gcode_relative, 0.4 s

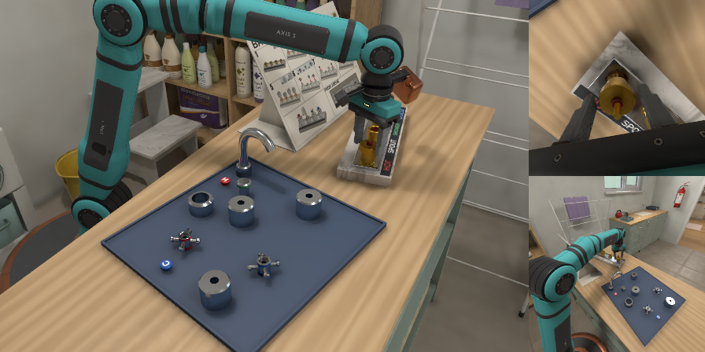R 784 -138 81, 0 0 -100, -59 80 0, 57. Base. Camera 567 -1078 652, -2 82 -58, 100 2 -1

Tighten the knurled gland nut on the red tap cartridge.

G91 G1 X0.7 Y0.5 Z-0.9 A-0.1 B-0.2 C48.1 S56.7
